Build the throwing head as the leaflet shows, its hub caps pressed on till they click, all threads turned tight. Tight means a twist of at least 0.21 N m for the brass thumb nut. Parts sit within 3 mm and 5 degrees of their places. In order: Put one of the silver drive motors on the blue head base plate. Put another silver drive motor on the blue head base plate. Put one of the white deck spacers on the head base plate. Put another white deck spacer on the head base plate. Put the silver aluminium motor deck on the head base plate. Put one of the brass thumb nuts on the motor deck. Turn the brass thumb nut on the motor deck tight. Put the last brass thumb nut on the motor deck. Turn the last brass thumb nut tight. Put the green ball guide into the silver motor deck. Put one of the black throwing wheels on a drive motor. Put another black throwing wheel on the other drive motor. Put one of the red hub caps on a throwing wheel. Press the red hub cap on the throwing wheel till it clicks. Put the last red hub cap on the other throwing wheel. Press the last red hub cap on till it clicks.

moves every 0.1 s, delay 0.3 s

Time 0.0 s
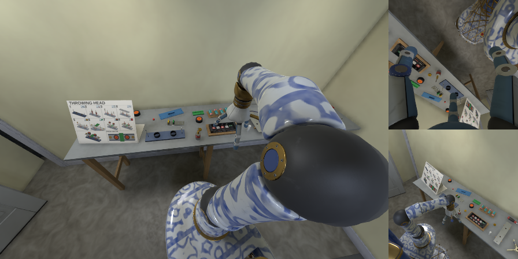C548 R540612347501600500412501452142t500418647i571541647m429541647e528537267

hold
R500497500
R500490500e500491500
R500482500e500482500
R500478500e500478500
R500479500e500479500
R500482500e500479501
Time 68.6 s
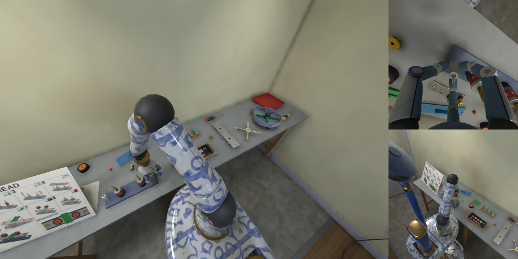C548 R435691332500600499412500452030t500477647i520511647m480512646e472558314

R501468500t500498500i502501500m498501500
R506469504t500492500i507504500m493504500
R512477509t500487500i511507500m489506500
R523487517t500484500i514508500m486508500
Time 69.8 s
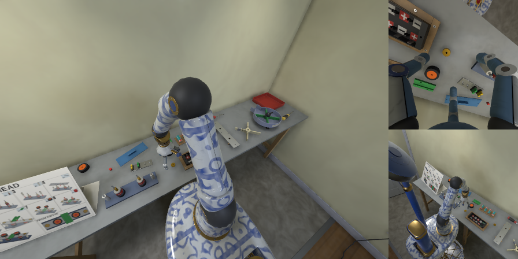C548 R462674352500600499412499452104t500439647i552530647m449530647e494547314

R544500533
R544500533
R545500533501499500500
R544500533e517507513
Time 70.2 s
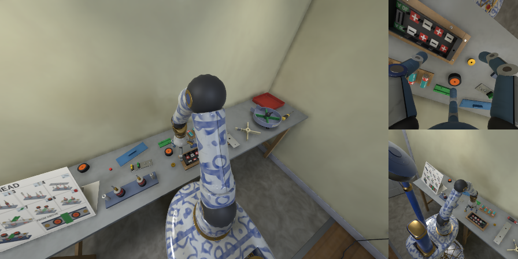C548 R482675366500600499412500452109t500437647i554531647m446531647e503548319

R544500532
R544500533
R545500533
R544500532
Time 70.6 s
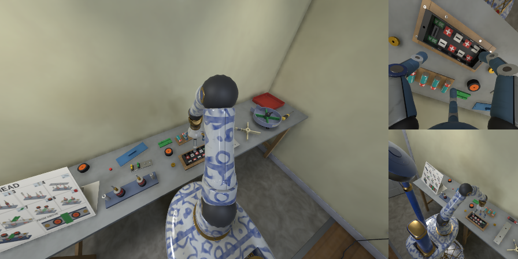C548 R501675380500600499413499451109t500437647i554531647m446531647e512551325

R544500532
R544500532
R544500533
R544500533
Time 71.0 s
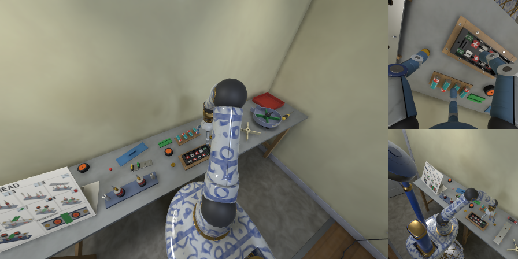C548 R521675394500600499413499452109t500437647i554531647m446531647e522557333

R544500533
R540501529
R534503525
R523508518
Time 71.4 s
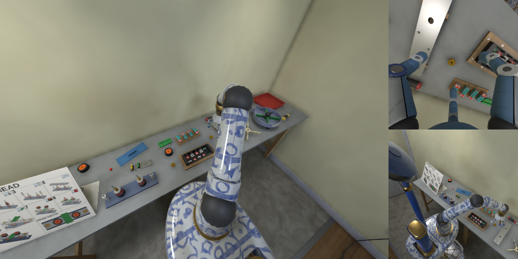C548 R541675408500600499412499452109t500437647i554531647m446531647e531567340

R513513510
R506512504
R502508502
R500503501501499500500
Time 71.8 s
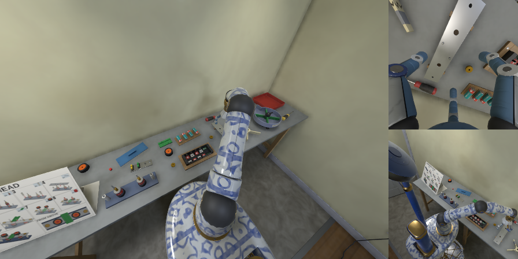C548 R554678418500600499412499452109t500437647i554531647m446531647e538578346

hold
R500500499
hold
hold
